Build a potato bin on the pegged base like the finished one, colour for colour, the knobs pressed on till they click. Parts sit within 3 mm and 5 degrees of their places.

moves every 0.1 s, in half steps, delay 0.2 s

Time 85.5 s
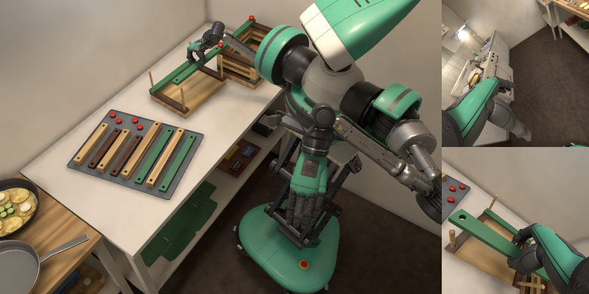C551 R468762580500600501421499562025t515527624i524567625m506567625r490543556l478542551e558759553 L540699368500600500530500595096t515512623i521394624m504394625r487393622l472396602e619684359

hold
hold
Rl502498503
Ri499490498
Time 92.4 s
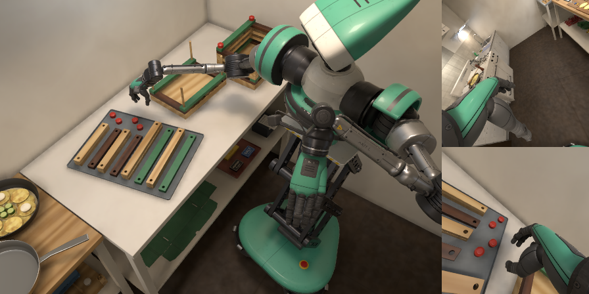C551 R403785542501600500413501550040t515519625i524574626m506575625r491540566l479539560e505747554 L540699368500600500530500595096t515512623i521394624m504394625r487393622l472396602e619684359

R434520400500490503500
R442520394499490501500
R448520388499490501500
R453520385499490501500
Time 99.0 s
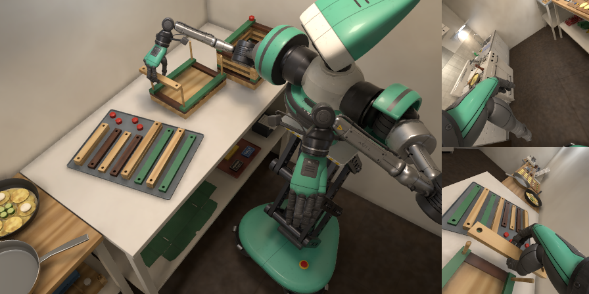C551 R429763559499600501437500422026t515525624i524566626m506567625r490543556l479539556e518742568 L540699368500600500530500595096t515512623i521394624m504394625r487393622l472396602e619684359

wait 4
R509500508
R515500516500502500500
R518504522
R517508520500502500500
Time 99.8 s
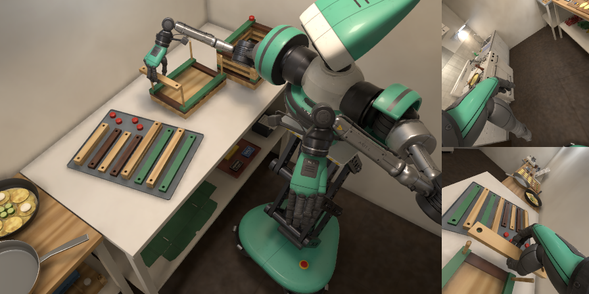C551 R430763560499600501437500422026t515525624i524566626m506567625r490543556l480537557e520742568 L540699368500600500530500595096t515512623i521394624m504394625r487393622l472396602e619684359

R512510514
R506512505
R503510500
R501508499
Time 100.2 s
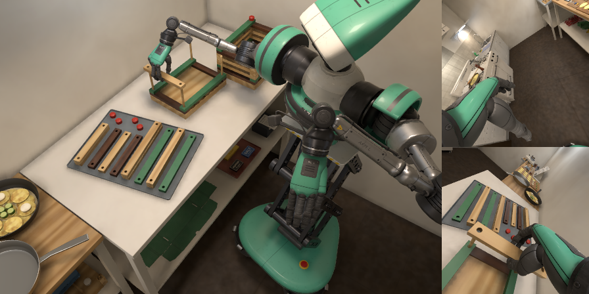C551 R433765564499600500436500423026t515525624i524566626m506567625r490543556l480537557e522743568 L540699368500600500530500595096t515512623i521394624m504394625r487393622l472396602e619684359

R499506499
hold
R499502501
R500502503
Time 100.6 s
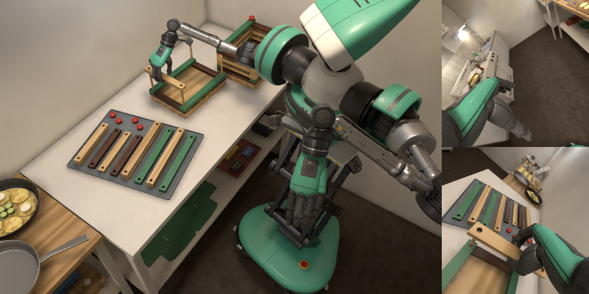C551 R433767564499600501436500423026t515525624i524566626m506567625r490543556l480537557e522744568 L540699368500600500530500595096t515512623i521394624m504394625r487393622l472396602e619684359

R501502501
R503502503
R503504500
R501504499
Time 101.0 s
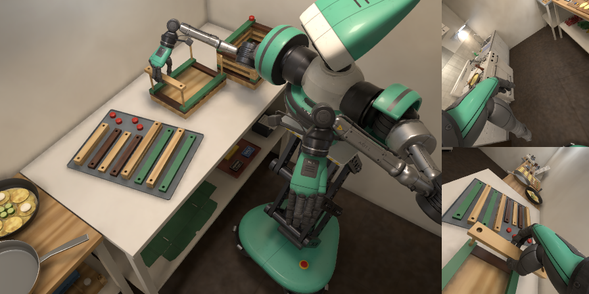C551 R433767564499600501436500423026t515525624i524566626m506567625r490543556l480537557e522744568 L540699368500600500530500595096t515512623i521394624m504394625r487393622l472396602e619684359

hold
hold
hold
R500516500
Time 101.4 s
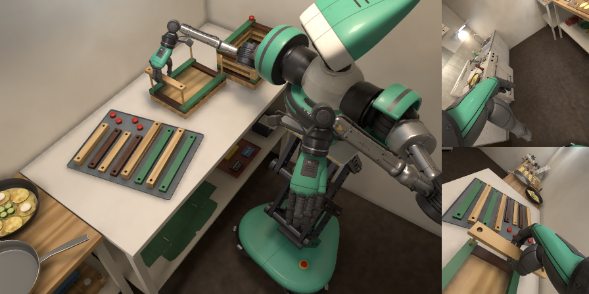C551 R433768564499600501436500423026t515525624i524566626m506567625r490543556l480537557e523744568 L540699368500600500530500595096t515512623i521394624m504394625r487393622l472396602e619684359

R500536500
R500556500
R500570500
R500576500
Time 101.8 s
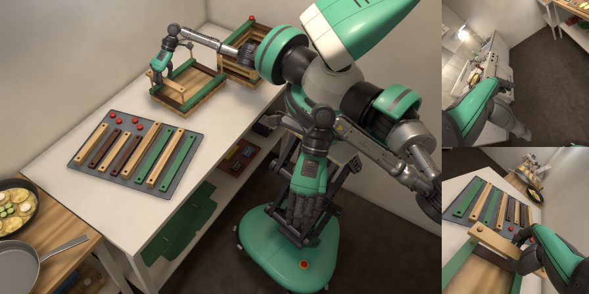C551 R433775564500600501436500423026t515525624i524566626m506567625r490543556l480537557e524746566 L540699368500600500530500595096t515512623i521394624m504394625r487393622l472396602e619684359

R500574500
R500560500
R501540499
R501518499
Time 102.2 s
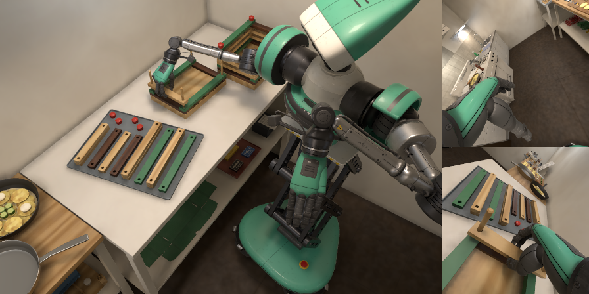C551 R433791564500600500436500423026t515525624i524566626m506567625r490543556l480537557e525750564 L540699368500600500530500595096t515512623i521394624m504394625r487393622l472396602e619684359

R500506500
hold
hold
R500500500t501506499i499495499l500499501
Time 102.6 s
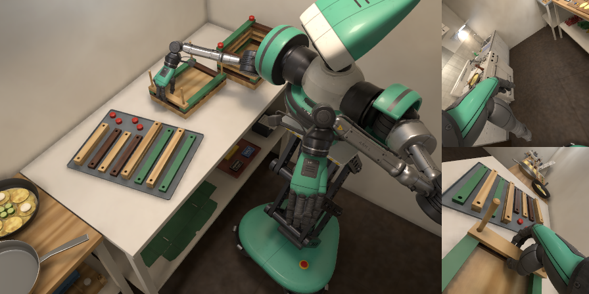C551 R433793564499600501436500423026t515525624i524566625m506567625r490543556l480537557e525750563 L540699368500600500530500595096t515512623i521394624m504394625r487393622l472396602e619684359

Rt500502500i500498500m500499500
Rt500499500i500501500m500501500l500501500
R501500501t500499500i500501500m500502500l500501499
Rt500498500i500502500m500502500
Rt500498500i500503500m500503500
Rt500495500i500508500m500506500r500499502l501500501
Rl500501501
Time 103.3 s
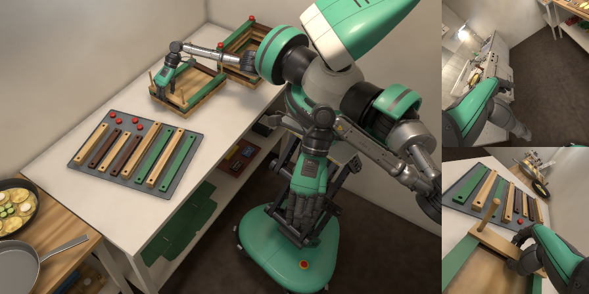C551 R433793564500600501436500423030t515523624i524568626m507569625r490543556l479538557e525750563 L540699368500600500530500595096t515512623i521394624m504394625r487393622l472396602e619684359

Rr500498506l500501502
Rt501500500i500500499m500500501r500499504
R499484499t500499500i500501500m500502501r500498507
R496466496500502500500l500501501
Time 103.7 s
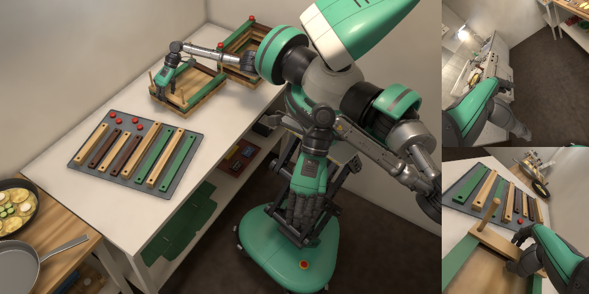C551 R433793564500600501436500423041t515519624i524575626m507574625r490541559l479538558e525750563 L540699368500600500530500595096t515512623i521394624m504394625r487393622l472396602e619684359

R480462474500514500500i500501500r500499504
R457470443500526500500
R439486418500538500500
R430502404500544500500
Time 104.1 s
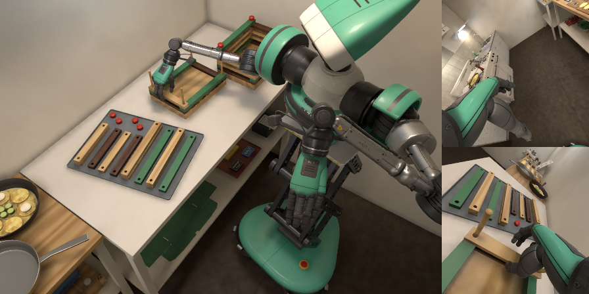C551 R430787560500600501431500428042t515518624i524576626m507576626r491540565l479539560e524750562 L540699369500600500530500595096t515512623i521394624m504394625r487393622l472396602e619684359

R427514399500546500500
R425518400500548500500
R425518400500548500500
R425518400500548503500
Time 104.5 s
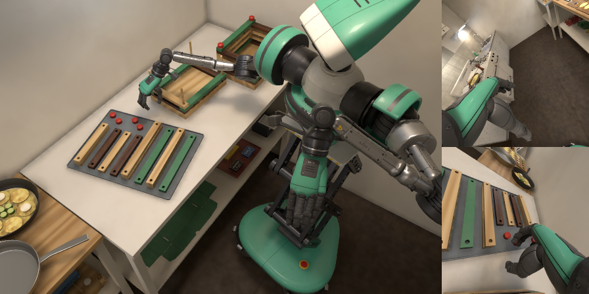C551 R415788540500600500411501454042t515518624i524575625m507576626r491540565l479539560e515753555 L540699368500600500530500595096t515512623i521394624m504394625r487393622l472396602e619684359

R425518400500548503500
R427520399501546501500
R427520399501546501500
R427520399501548501500
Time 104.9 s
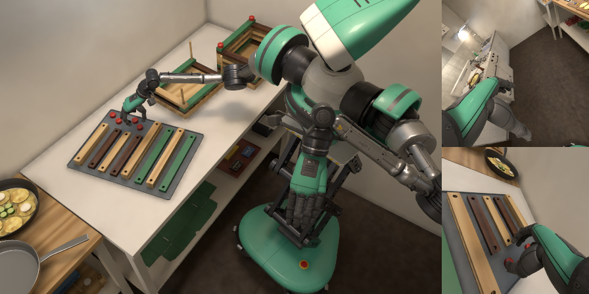C551 R399792518500600499401500487042t515518624i524575625m507576626r491540565l479539560e502754540 L540699368500600500530500595096t515512623i521394624m504394625r487393622l472396602e619684359

R428518403500546500500
R433516410501542501500
R450512428501532501500
R468508449500522503500
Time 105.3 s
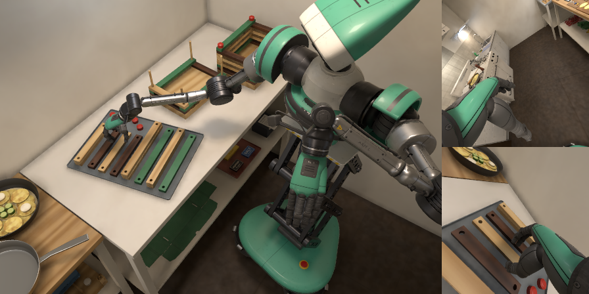C551 R384796497501600499402501521042t515518624i524575625m507576626r491540565l479539560e487748516 L540699368500600500530500595096t515512623i521394624m504394625r487393622l472396602e619684359

R483506474500512503500
hold
R500500500500502500500
hold
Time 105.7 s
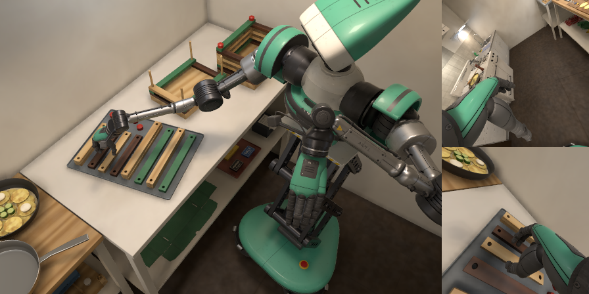C551 R377798488500600499406500534042t515518624i524575625m507576626r491540565l479539560e481740506 L540699368500600500530500595096t515512623i521394624m504394625r487393622l472396602e619684359

hold
R511506518
R522512539
R525520547500502500500
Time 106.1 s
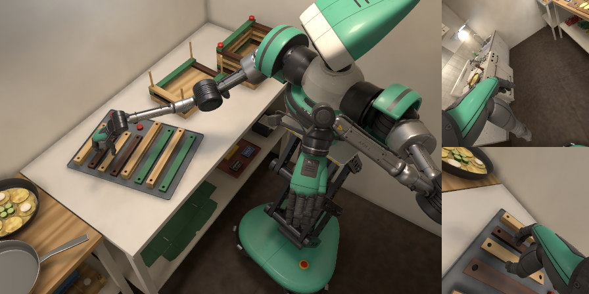C551 R377798488500600499406500535042t515518624i524575625m507576626r491540565l479539560e482742507 L540699368500600500530500595096t515512623i521394624m504394625r487393622l472396602e619684359

R520528540
R512536522500502500500
R505536507
R501524499
